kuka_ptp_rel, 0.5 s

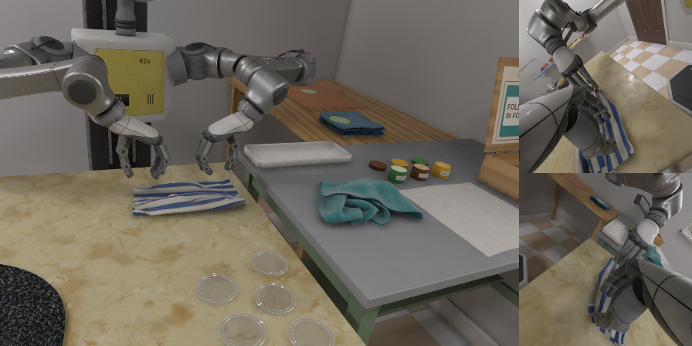R joints 73 56 -53 112 102 -67 -15, 593 -83 821, 0 0 -100, 10 100 0, 38, tips 14 23 134, 25 78 135, 6 78 135, -11 78 132. L joints 84 58 -67 103 120 -64 -37, 611 100 822, 0 0 -100, 10 100 0, 38, tips 14 -24 134, 25 -77 135, 6 -78 136, -11 -78 132. Torso joints 465. Base. Camera 1417 -285 1245, -76 48 -44, 48 87 13

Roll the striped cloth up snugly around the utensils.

R: PTP_REL {A1 -2.54, A2 -2.66, A3 -1.77, A4 -1.79, A5 -2.66, A6 1.48, A7 -2.90}
R: GRIP(38.3)
L: PTP_REL {A1 -3.22, A2 -0.71, A3 -1.43, A4 1.10, A5 -3.70, A6 3.44, A7 0.89}
L: GRIP(37.8)
